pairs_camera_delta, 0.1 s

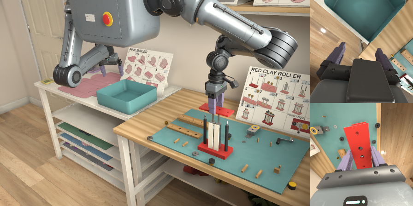R 260 21 1202, 7 90 43, -64 37 -67, 54. L -236 -167 1595, 13 76 64, 98 1 -21, 94. Base. Camera 783, -7 -90 -43

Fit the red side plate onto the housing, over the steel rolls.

R: position x=+1 y=+6 z=+7 grip=-10 | L: position x=+0 y=+1 z=+0 rotation rx=-0.1 ry=+0.0 rz=-0.1 | base forward=+0 left=+0 turn_left=+0.0
